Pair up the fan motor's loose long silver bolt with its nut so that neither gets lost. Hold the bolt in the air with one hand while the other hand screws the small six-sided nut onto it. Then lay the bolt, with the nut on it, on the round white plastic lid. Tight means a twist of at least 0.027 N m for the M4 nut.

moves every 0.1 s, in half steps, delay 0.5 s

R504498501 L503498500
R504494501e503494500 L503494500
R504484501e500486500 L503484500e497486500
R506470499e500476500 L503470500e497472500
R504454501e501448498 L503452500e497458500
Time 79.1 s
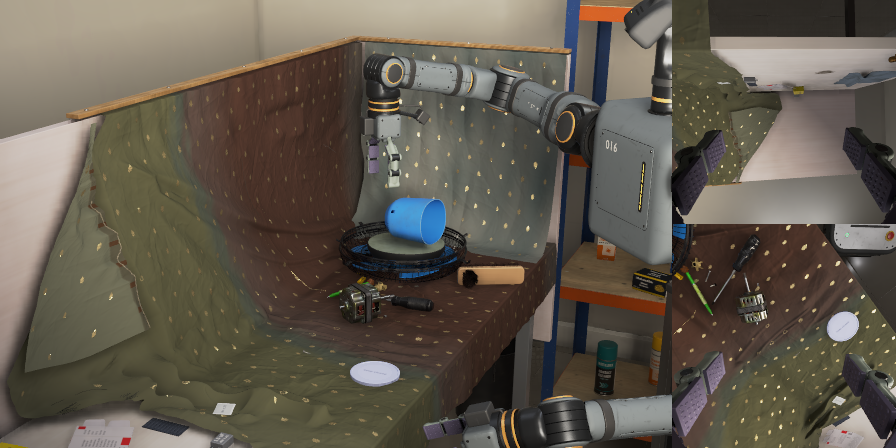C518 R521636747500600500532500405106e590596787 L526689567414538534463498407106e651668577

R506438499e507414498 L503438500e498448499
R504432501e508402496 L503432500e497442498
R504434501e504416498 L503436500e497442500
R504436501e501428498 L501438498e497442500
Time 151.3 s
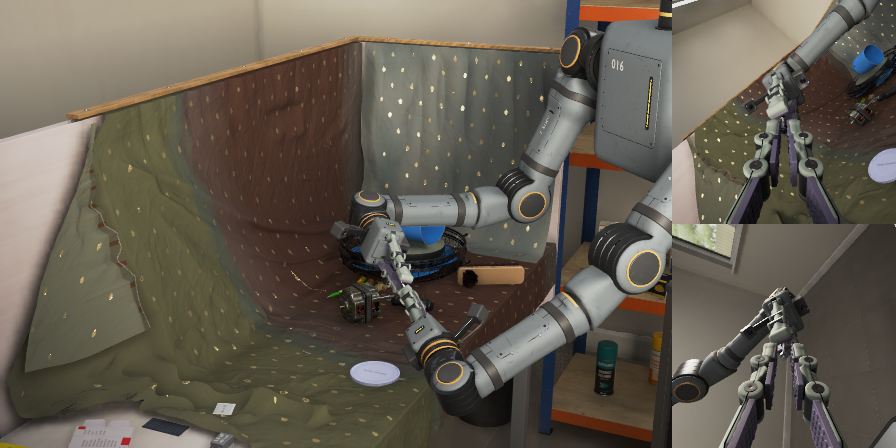C518 R525652645524525406462592515013e590637721 L528656633475476594559573535006e608626601

R503498500488488544500 L504496501511512458500
R503498500477478587500 L504496501522524415500
R503498500467468622500 L504496501532532380500
R503498500465464633500 L504496501535534369500
R502498501466464636500 L504496501535536367500
R502498501466464636500 L504496501536536365500
R502498501466464636500 L504496501536536365500
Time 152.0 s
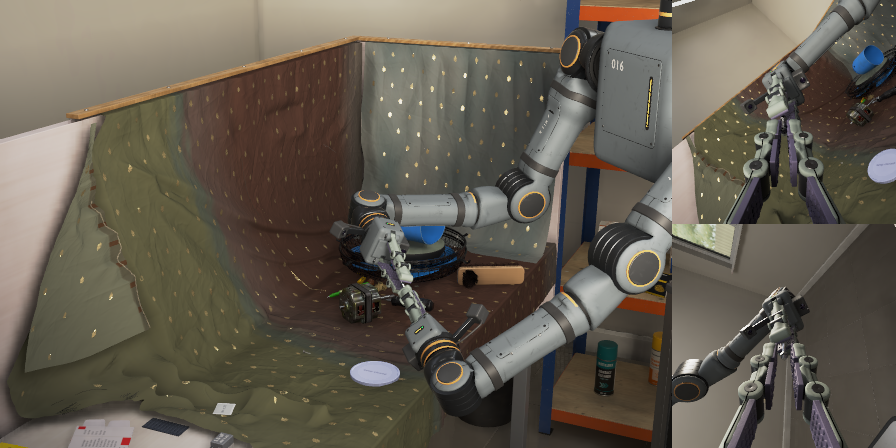C518 R525653645524525406453587511013e590637721 L528656633475476594567565535006e608626601

R503498500464462638500 L504498501536536365500
R503498500464462638500 L504496501536536365500
R503498500464462638500 L504496501537536363500
R503498500464464635500 L504496501536536362500
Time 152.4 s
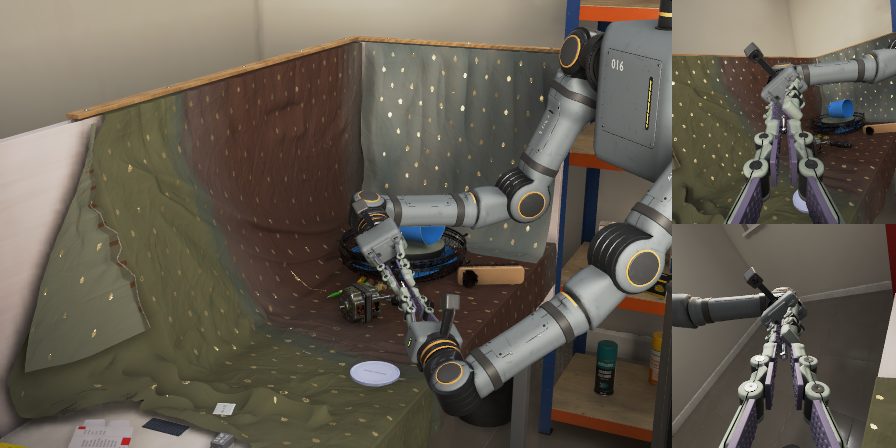C518 R525652645524525406407532484013e590637721 L528656633476476594597497524006e608625601

R503498500463464637500 L504496501536536362500
R503498500464464638500 L504496501536536365500
R502498501464464638500 L504496501536536365500
R502498501466464636500 L504496501536536365500
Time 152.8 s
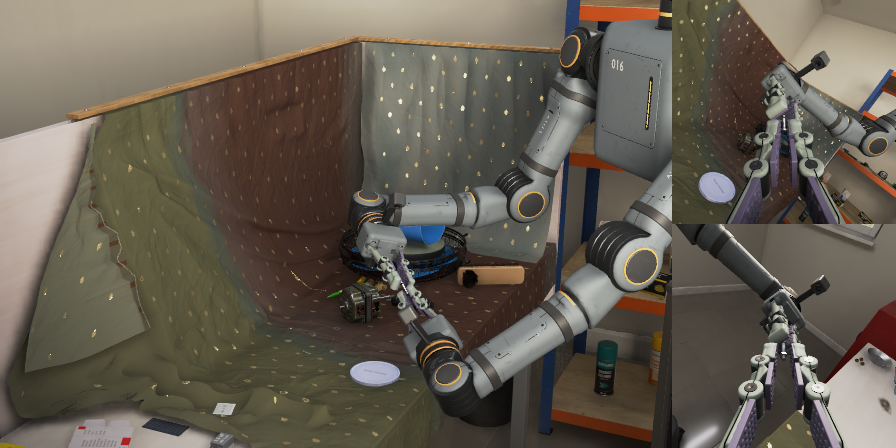C518 R525653645525525406417455466013e590637721 L528656633476475594568427498006e607625600

R502498501466464636500 L504496501537536363500
R503498500464464638500 L504496501537536363500
R503498500464464638500 L504496501537536363500
R503498500464464638500 L504496501534536364500
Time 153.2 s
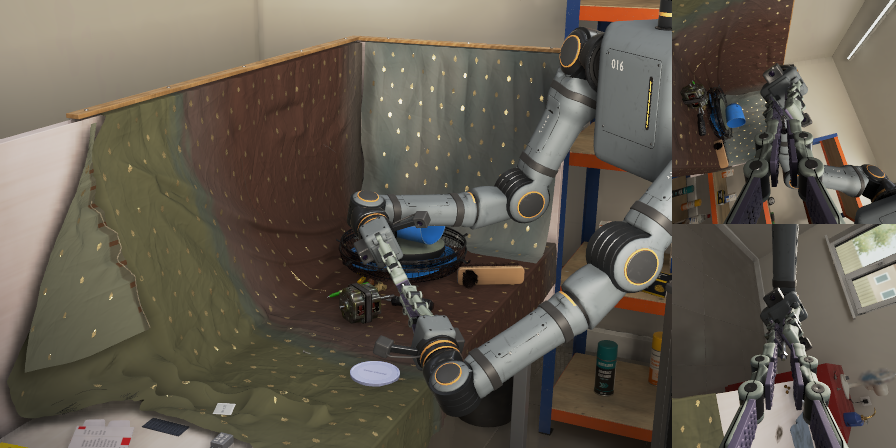C518 R525653645525525406481406470013e590637721 L528656633476475594496404473006e607625601

R502498501464464638500 L504496501534536364500
R502498501464464638500 L504496501534536364500
R502498501466464636500 L504496498537534363500
R503498500466464636500 L503496500537534363500
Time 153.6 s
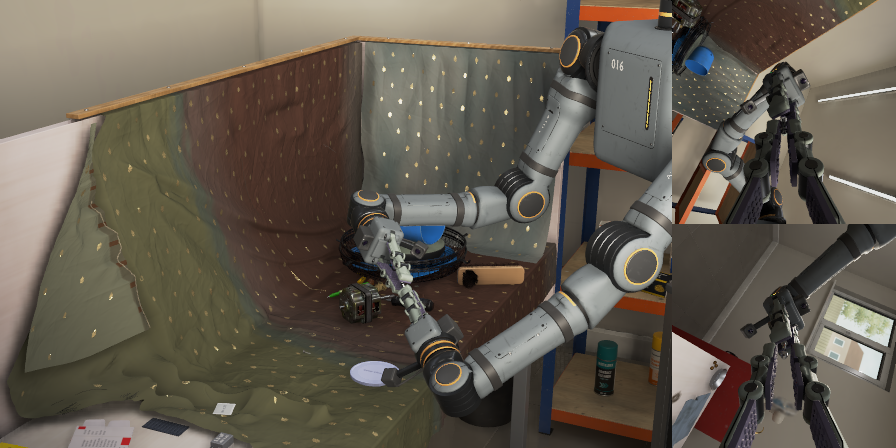C518 R525653645524525406557418493013e590637721 L528656633475475594426442465006e607625601

R503498500466464636500 L503498500537536363500
R503496500464464638500 L504498501536536365500
R503498500464464638500 L504496501536536365500
R502498501464464638500 L504496501534536364500
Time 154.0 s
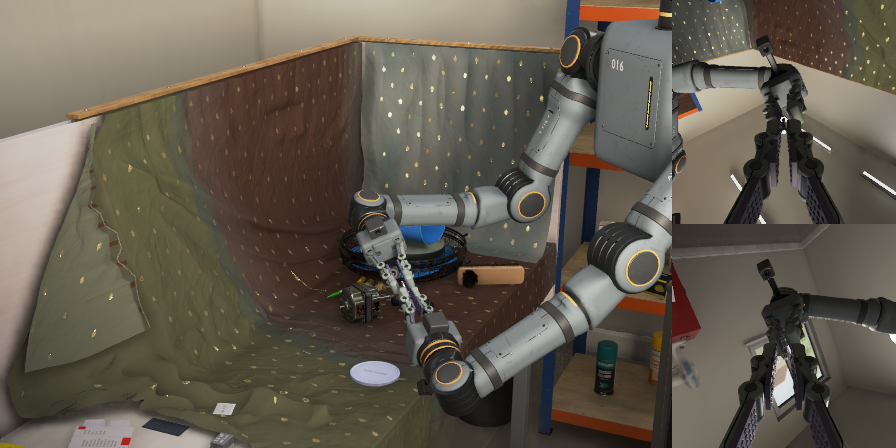C518 R525653646524525406596482520013e590637721 L528656633475476594404517479006e608626601

R504498501466466632487 L504496501534534371500
R504498501475474595500 L504496501524524406500
R503498500486486553500 L504496501514514447500
hold
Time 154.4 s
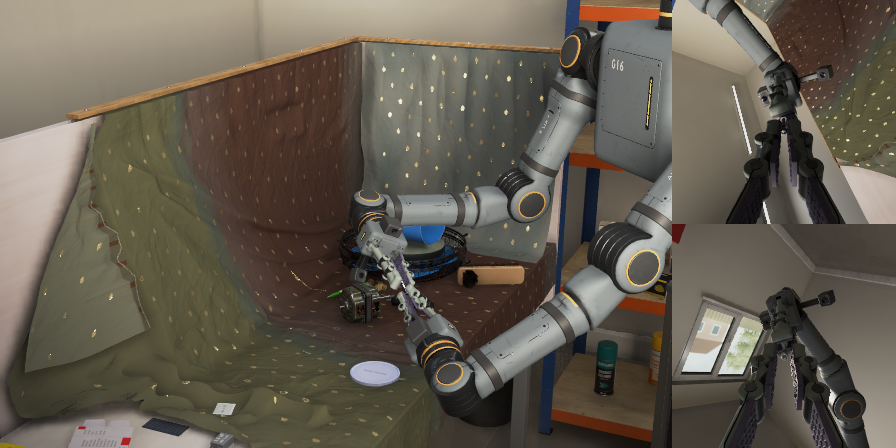C518 R525653645524525406574558534013e590637721 L528656633475475594442581506006e608626601

hold
hold
hold
hold
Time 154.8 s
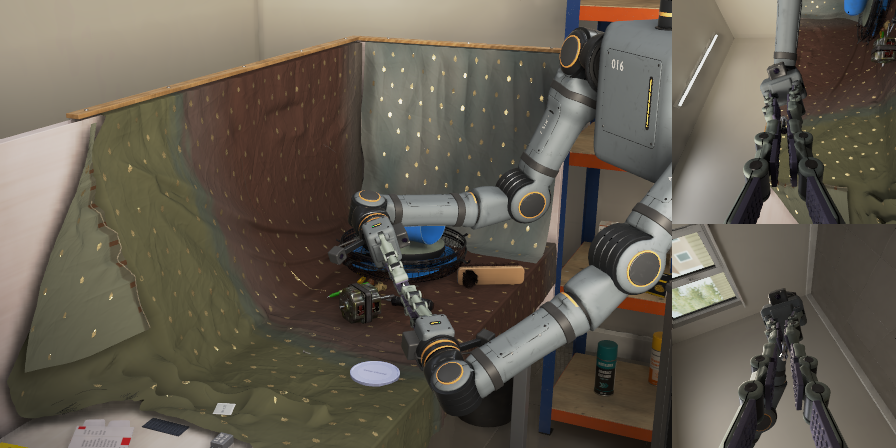C518 R525653646524525406515595529010e590637721 L528656633475476594506596526006e609626601

hold
R502498501512512459500 L504498501489490542500
R502498501523522416500 L503498500478478585500
R502498501532532380500 L503496500468468620500
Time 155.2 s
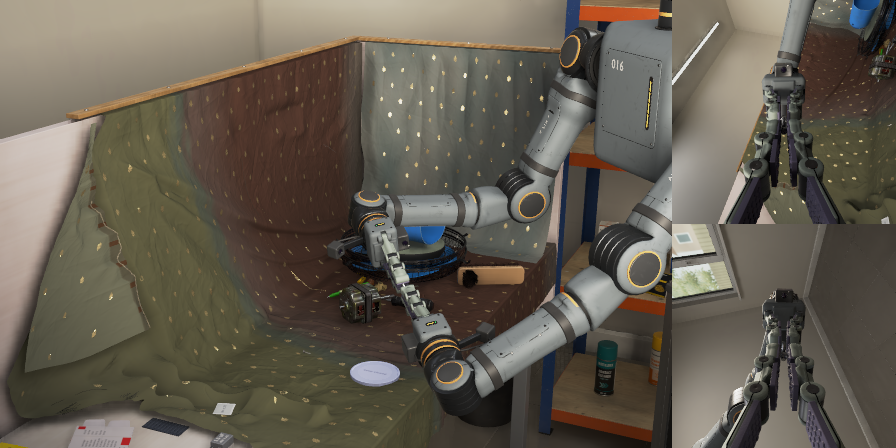C518 R525653645524524406511595528007e590637721 L528656633475476594511595528006e609626601

R503496500534536368500 L503496500465464633500
R503496500534536364500 L506496499463464637500
R503498500534536364500 L506496499464464638500
R503498500534536364500 L504498501463464637500
R502498501536536365500 L504498501464464638500
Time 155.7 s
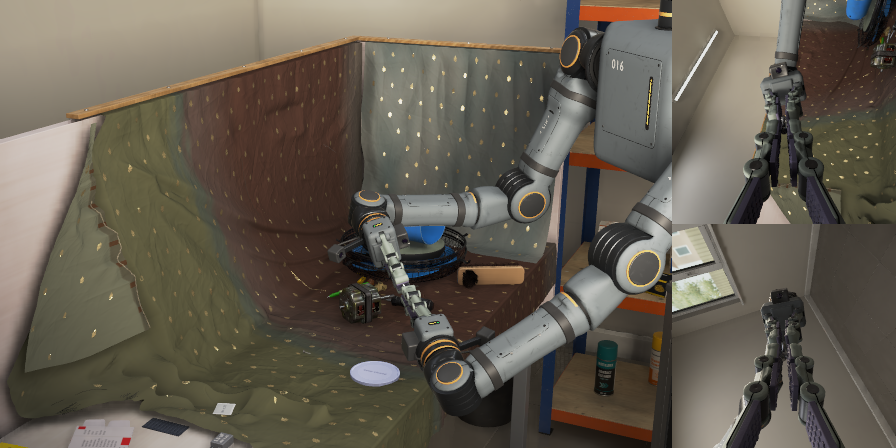C518 R525653646524525406537587533007e590637721 L528656633475476594484596521006e608626601

R502498501536536365500 L504498501463464637500
R502496501536536362500 L504496501463464637500
R503498500536538362500 L506496499463466637500
R503496500536538362500 L506496499463466637500
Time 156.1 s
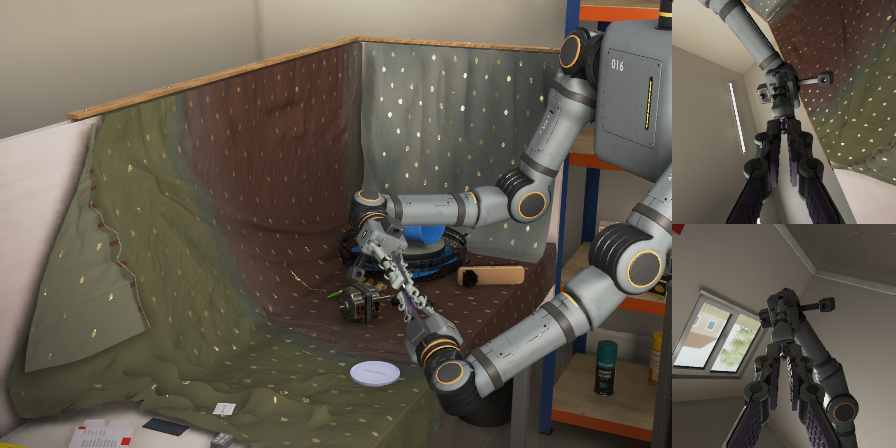C518 R525653645524525406591528531007e590637721 L528656633475476594419559494006e609626601

R503498500536536365500 L506496499463466637500
R502498501534536364500 L504496501464464638500
R502498501534536364500 L504496501464464638500
R502498501536538362500 L504496501464464638500
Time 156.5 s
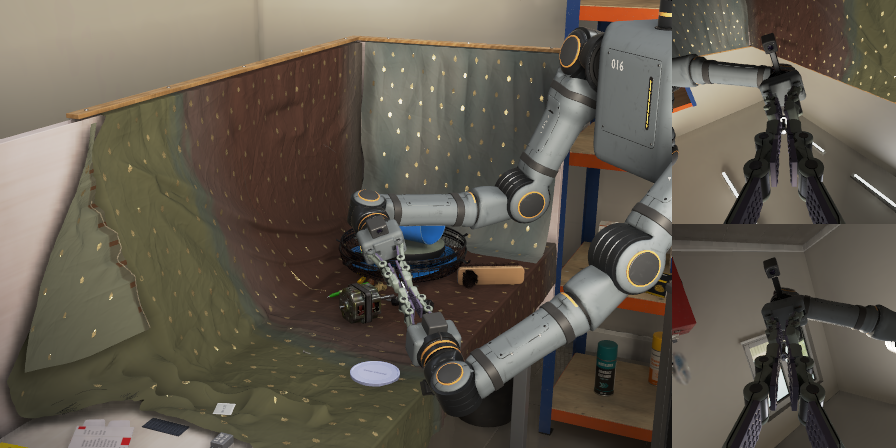C518 R525653646524525406587452510007e590637721 L528656633475475594406484470006e609626601

R502498501537536363500 L504496501463464637500
R502498501537536363500 L506496499463464637500
R503498500536536365500 L506496499463464637500
R503498500536538365500 L506496499463466637500
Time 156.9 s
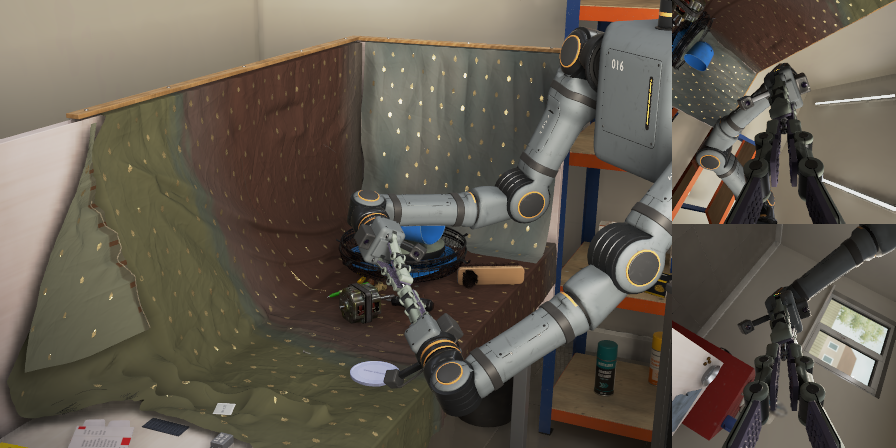C518 R525653645525525406528406482007e590637721 L528656633475475594452419466006e608626601

R503498500536538365500 L504498498463466637500
R502498501536538362500 L503496500464466638500
R500498500536536362500 L503496500464464638500
R502498501536536362500 L504496501464464638500
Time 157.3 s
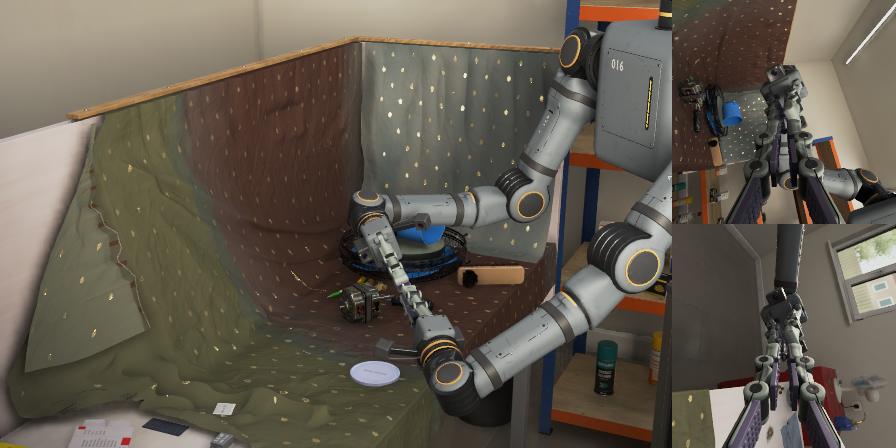C518 R525652645525525407451420465007e589637721 L528656633475475594530406483006e608626601

R502498501534536364500 L504498501466464636500
R503498500536536365500 L506498499466464636500
R503498500536536365500 L506496499466464636500
R502498501534534371510 L504496501465464631500
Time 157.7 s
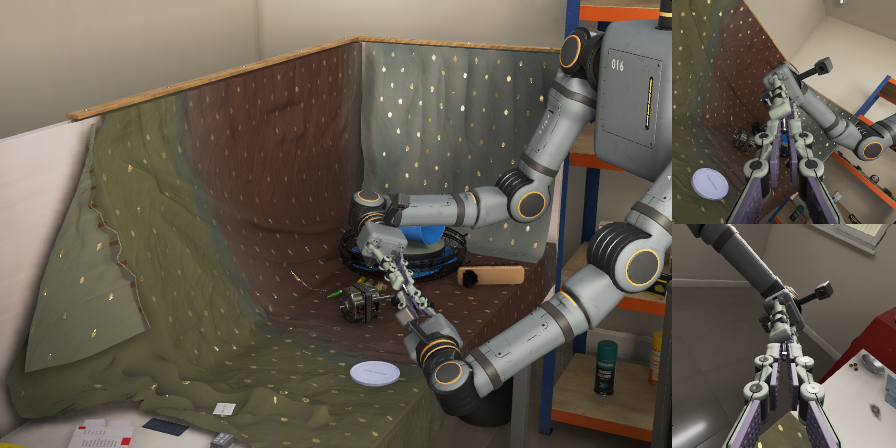C518 R525652645524525406405486472007e590637721 L528656633476476594588453510006e607625600

R502498501525526405506 L504496501474474594500
R502498501515516446500 L504496501486486553500
R503498500506506479500
R503498500
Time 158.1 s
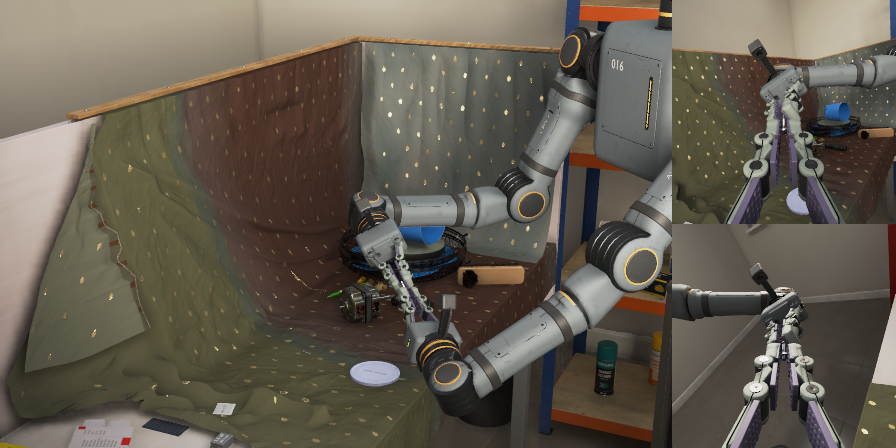C518 R525653645524524406421560495007e590637721 L528656633476475594590530531006e607625601

hold
hold
hold
hold
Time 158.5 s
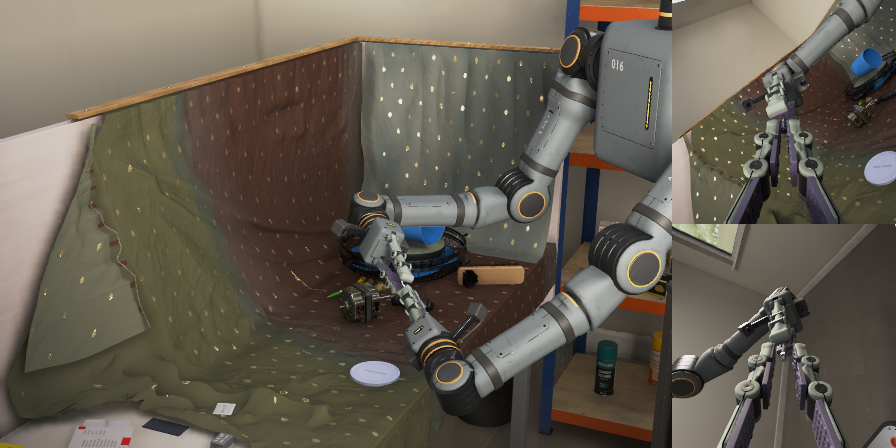C518 R525653645524525406461591514013e590637721 L529656633475476594559573534006e608626601

R503498500488488544500 L504496501511510458500
R503498500477478587500 L504498501523522413500
R503498500468468620500 L503498500532532380500
R503498500466466632500 L503498500535536367500
R502498501466464636500 L503496500536536365500
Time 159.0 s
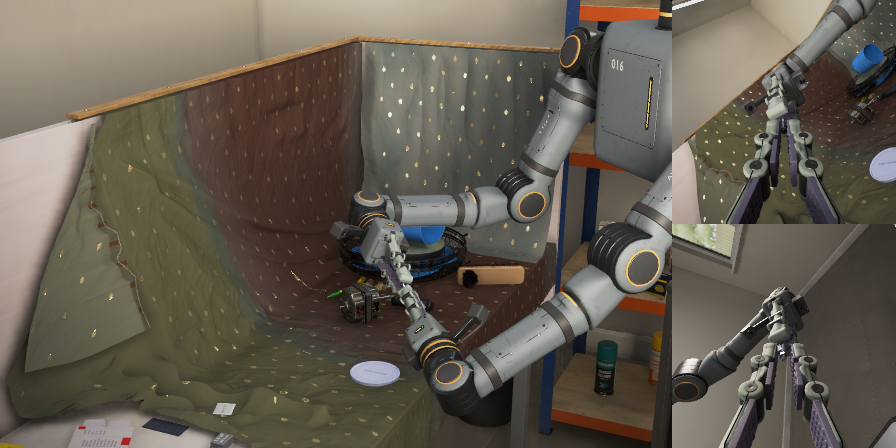C518 R525653645524525406462591514013e590637721 L528656633476476594558574534006e608626601

R502498501464464638500 L504496501534536364500
R503498502464462638500 L506496502536536365500
R504498501466462636500 L506496502536536365500
R503498500466464636500 L504496501537536363500
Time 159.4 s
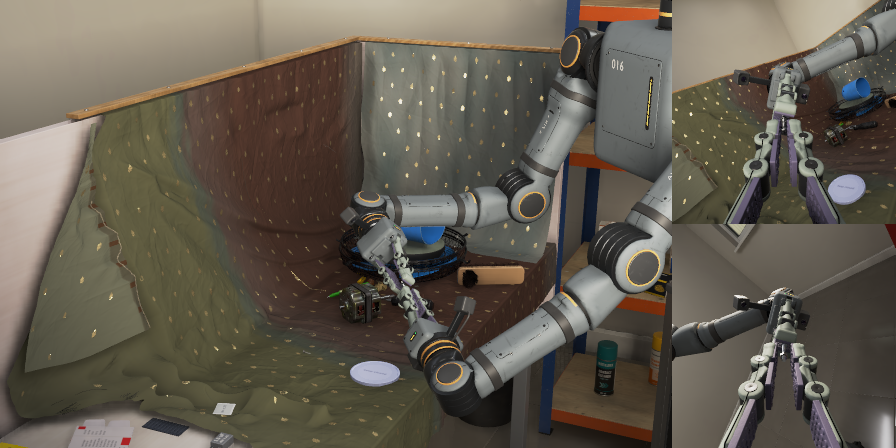C518 R525653645524524406419558494013e590637721 L528656633476475594591527531006e607625601

R503498500464464635500 L504496501536536362500
R503498500463464637500 L504496501536536362500
R503498500464464638500 L504496501536536365500
R503498500464464638500 L504496501536536365500
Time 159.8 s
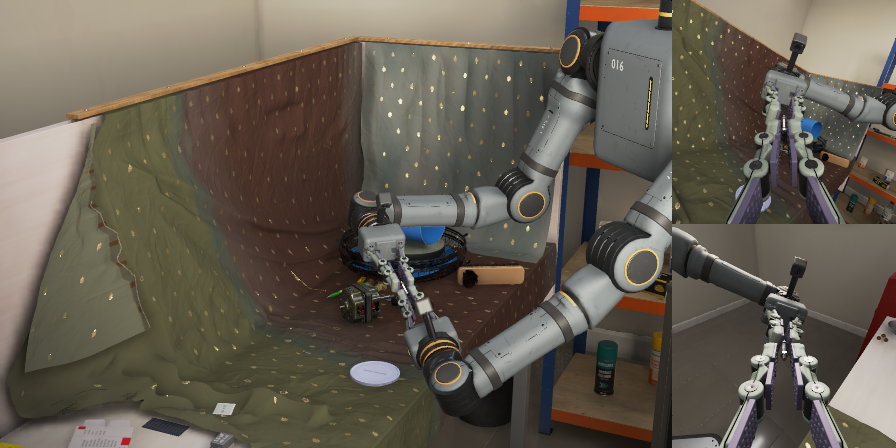C518 R525653645525525406406483471013e590637721 L528656633476475594586450509006e607625601

R502498501466464636500 L504496501537536363500
R502498501466464636500 L504496501536536362500
R502498501466464636500 L504496501536536362500
R503498500464464638500 L504496501536536365500
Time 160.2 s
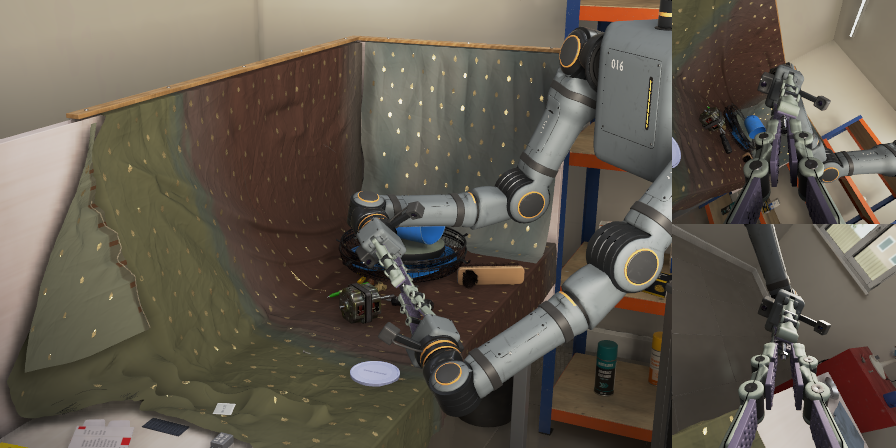C518 R525653645525525406453419466013e590637721 L528656633476475594526405482006e608625601

R503498500464464638500 L504496501537536363500
R503498500464464638500 L503496500537536363500
R503498500466464636500 L503496500536536362500
R503498500466464636500 L503496500534536364500
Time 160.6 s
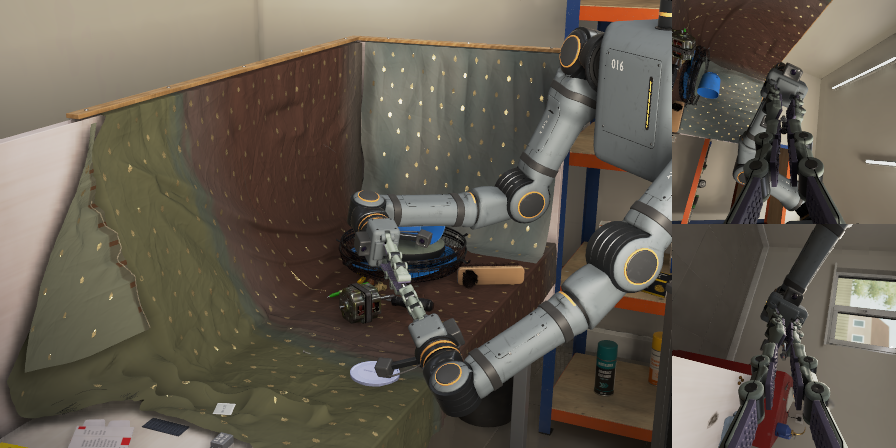C518 R525653645524525406530406483013e590637721 L528656633476475594449421466006e608626601

R503498500466464636500 L504496501534536364500
R503496500464464638500 L504496501536534365500
R502496501464464638500 L504498501537534363500
R502498501464464638500 L504498501537534363500
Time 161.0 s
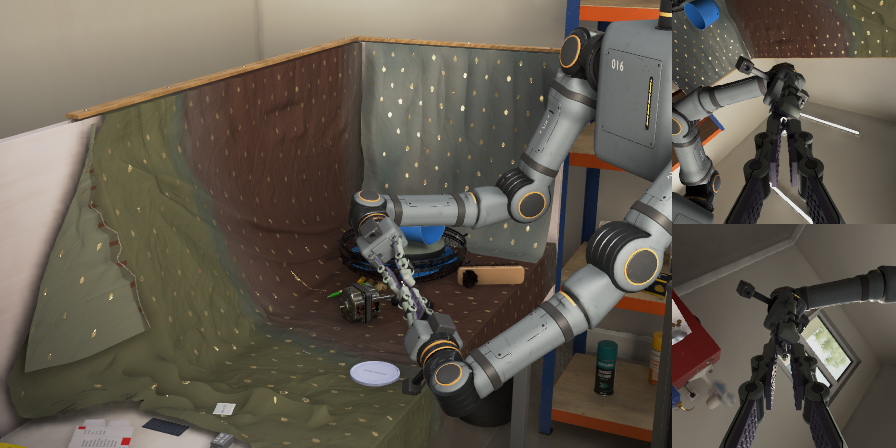C518 R525653645524525406588454510013e590637721 L528656633476475594405488472006e607625601

R502498501466464636500 L504496501536536362500
R503498500466464636500 L504496501536536362500
R503498500466466629487 L504496501534534371500
R503498500475474595500 L504498501525524408500
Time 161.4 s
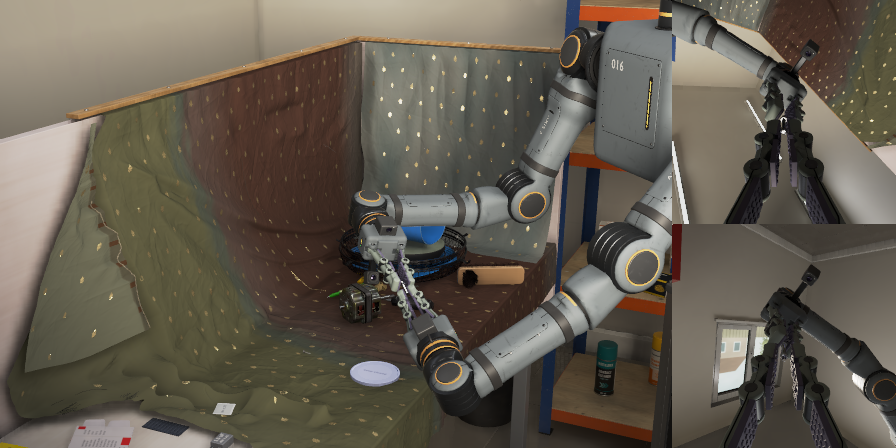C518 R525653645524525406590531531013e590637721 L528656633475475594421562495006e608626601

R503498500485486554500 L503496500514514447500
L503496500
hold
hold
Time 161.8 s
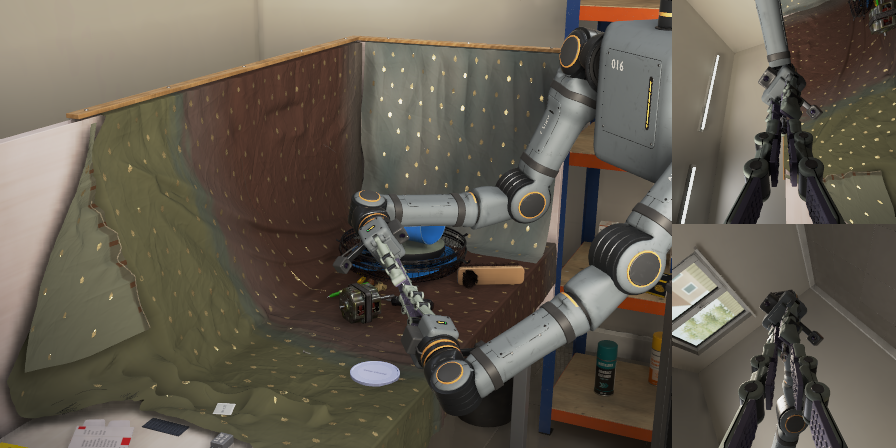C518 R525653645524525406535588532013e590637721 L528656633475476594488597522006e609626601

hold
hold
hold
R502498501511510458500 L504496501489488542500
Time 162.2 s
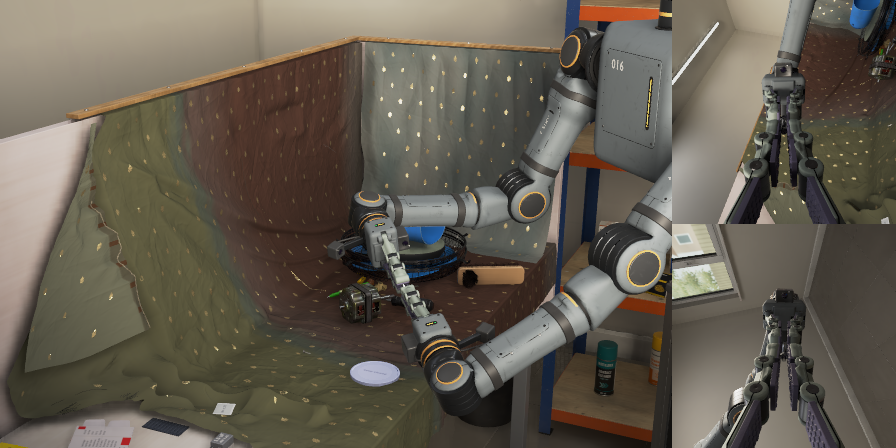C518 R525653645524524406511595527006e590637721 L528656633475476594512595528006e608626601

R502498501523522413500 L504496501477478587500
R503498500532532380500 L504496501468468620500
R503498500536536368500 L504498501465466633500
R503498500536536365500 L504498501466464636500
R503498500534536364500 L504496501464464638500
R503498500534536364500 L504496501463464637500
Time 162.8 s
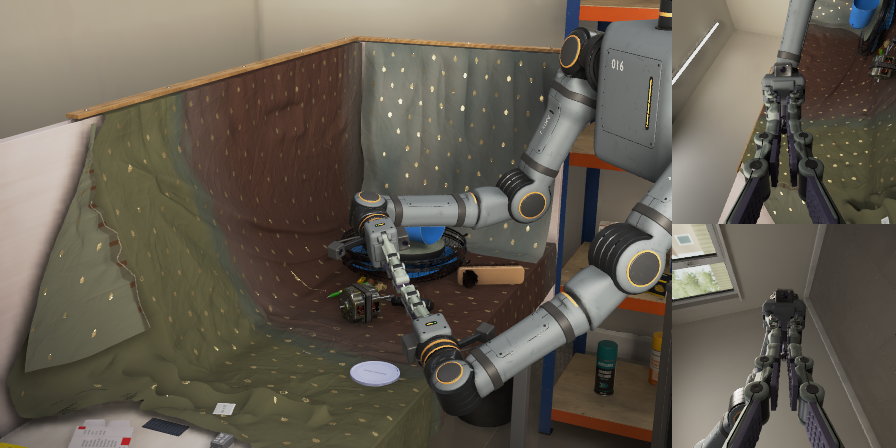C518 R525653645524524406522593529006e590637721 L528656633475476594502597525006e609626601

R503498500534536364500 L504496501463464637500
R503498500536536362500 L504496501464466635500
R503498500536536362500 L504498501464466635500
R502498501536536362500 L504496501463466637500
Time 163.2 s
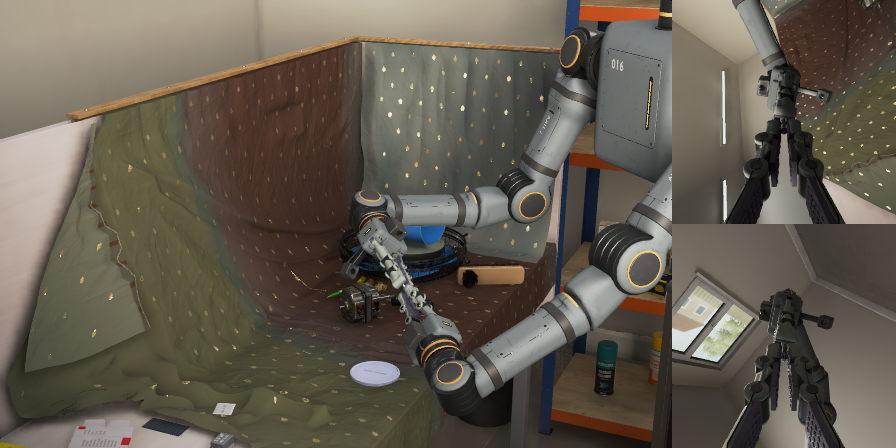C518 R525653645523525406582546533006e590637721 L528656633475475594432574501006e608626601

R502498501536536365500 L504496501464464638500
R502496501536536365500 L504496501464464638500
R503498500536536365500 L504496501464464638500
R501498498536536362500 L504496501463464637500
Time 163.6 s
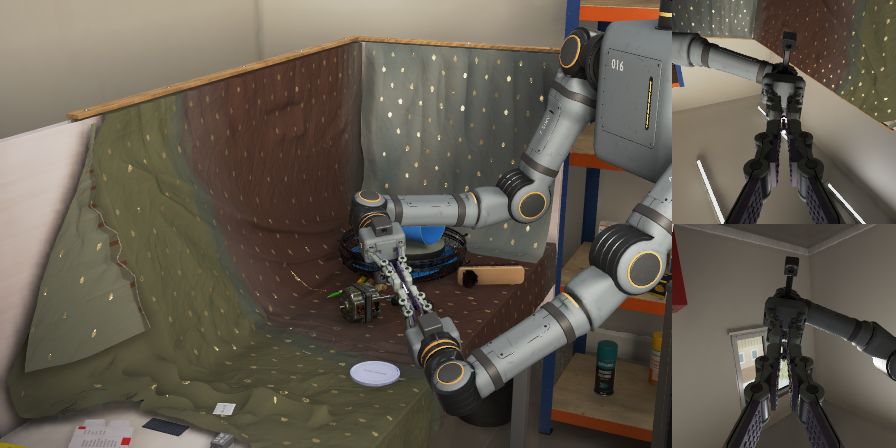C518 R525653645524525406594469516006e590637721 L528656633475475594403505475006e608626601

R501498498536536362500 L506496499463464637500
R501498498536538362500 L504496501463464637500
R503498500536538365500 L504496501464466638500
R502498501536538365500 L504496501464466638500
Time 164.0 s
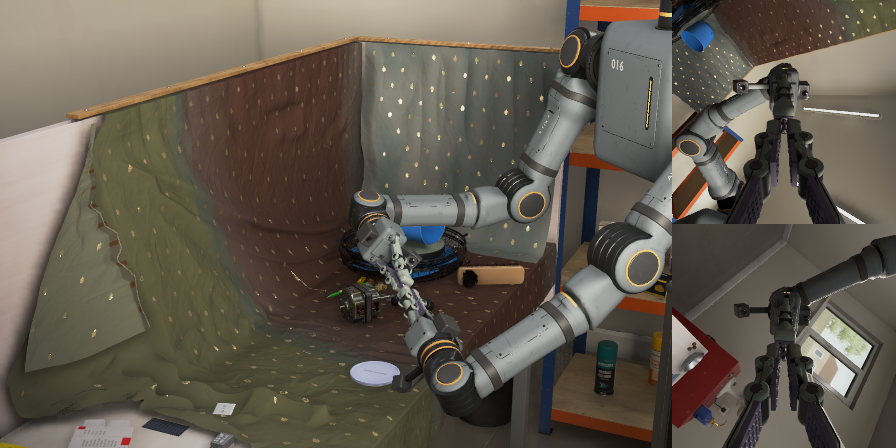C518 R525653645525526406546412488006e590637721 L528656633475475594436432465006e608626601

R502498501536538365500 L504496501463466637500
R502498501536536362500 L504498501463464637500
R503498500536536362500 L506496499464464638500
R503498500534536364500 L506496499464464638500
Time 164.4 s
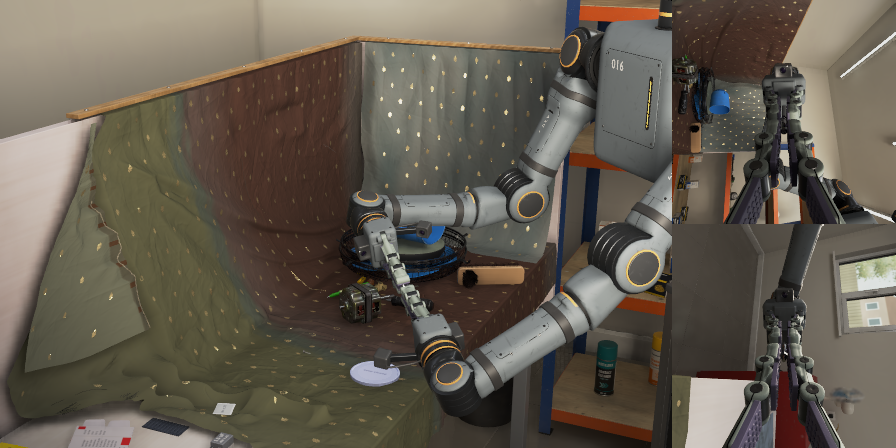C518 R525653645525525407468411467006e590637721 L528656633475475594509403477006e608626601

R503498500536538365500 L506496499464464638500
R502498501536538365500 L504498501464464638500
R502498501537536363500 L504496501464464638500
R502498501536536362500 L504496501466464636500
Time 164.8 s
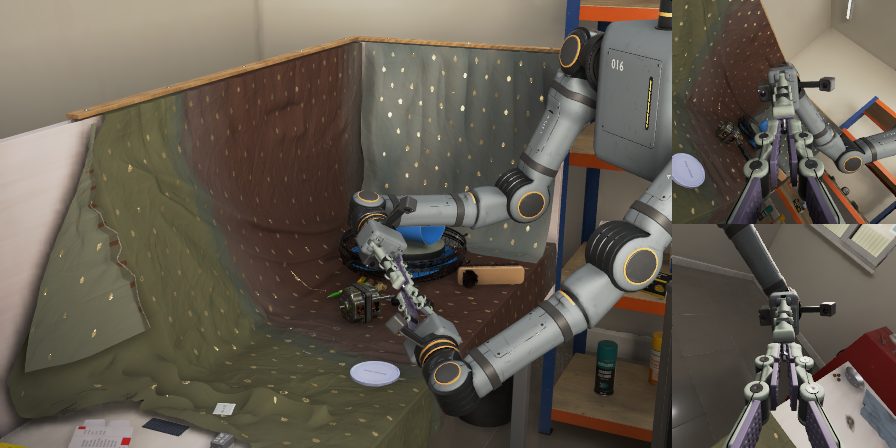C518 R525653645525525406411467468006e590637721 L528656633476476594577436503006e607625601

R502498501534534371510 L504496501466466629500
R503498500525526405507 L503496500476476594500
L503496500486486553500
R503498500
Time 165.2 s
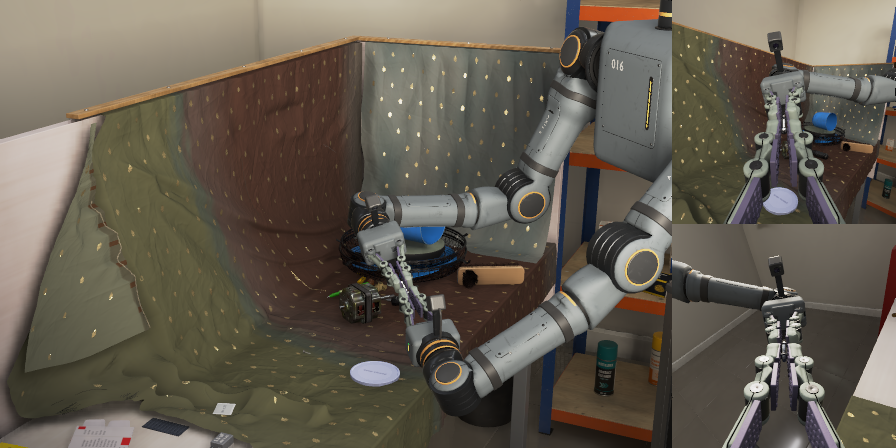C518 R525653645524524406411544489006e590637721 L528656633476476594596511527006e607625601

L506498499
hold
R503498500500500500500
L504496501
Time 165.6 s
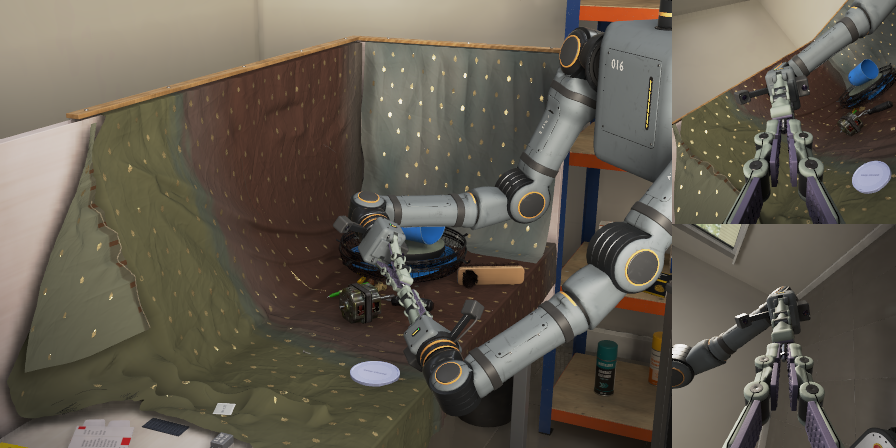C518 R525653645524524406458590512011e590637721 L528656633476476594562570534006e607625601

hold
R502498501
hold
hold
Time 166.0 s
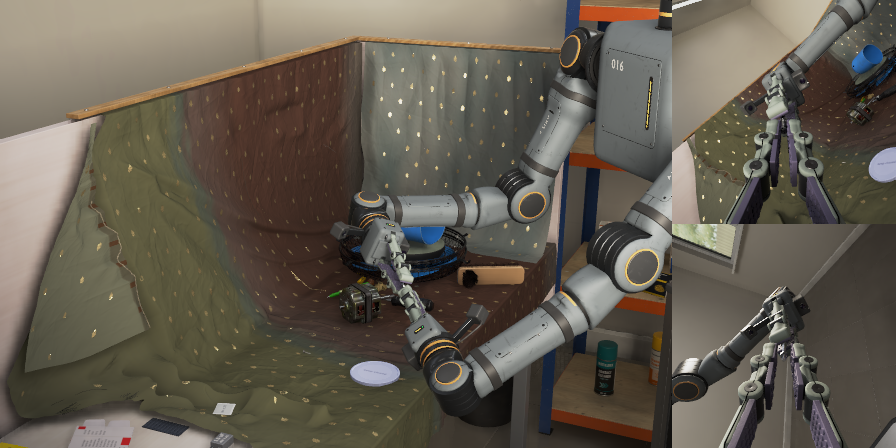C518 R525653645524524406462591514013e590637721 L528656633476476594558574534006e608626601

R503498500489490542500 L504496501511510458500
R503498500478478585500 L504496501522522415500
R503498500470468622500 L504496501532532380500
R503498500465464633500 L503496500535534369500
R503498500466464636500 L503496500536536365500
R503498500464464638500 L504496501536536365500
R503498500464464638500 L504496501536536365500
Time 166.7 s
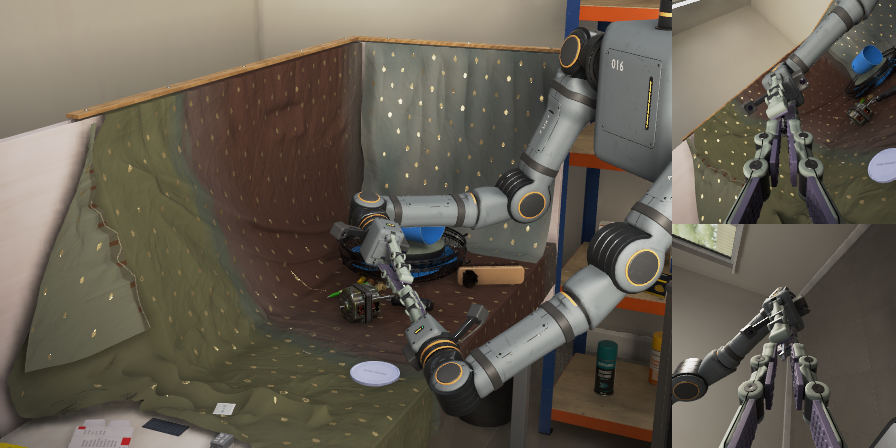C518 R525653645524524406453588511013e590637721 L528656633475476594567566534006e608626601

R503498500464464638500 L504496501534536364500
R502498501466462636500 L504496501536536362500
R502498501466462636500 L504496501536536362500
R502498501466462636500 L504496501537536363500
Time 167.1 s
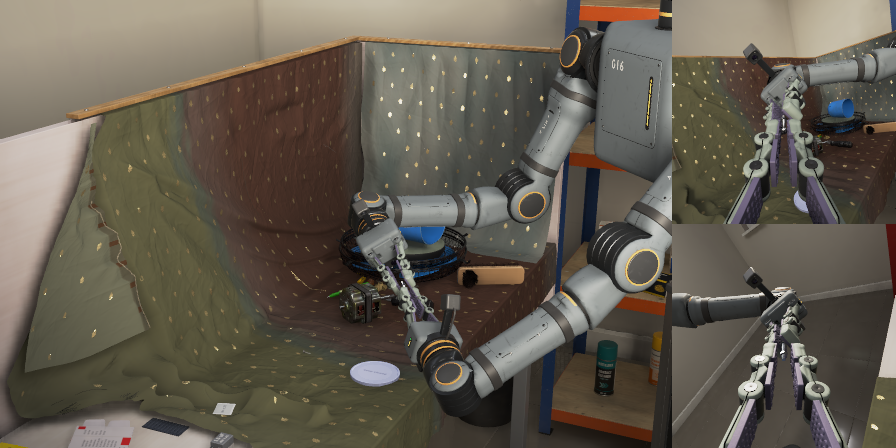C518 R525653645524525406407533484013e590637721 L528656633476476594597497524006e607625600

R503498500464464635500 L504496501537536363500
R503498500463464637500 L504496501537536363500
R503498500463464637500 L504496501536536365500
R503498500464464638500 L504496501536536365500
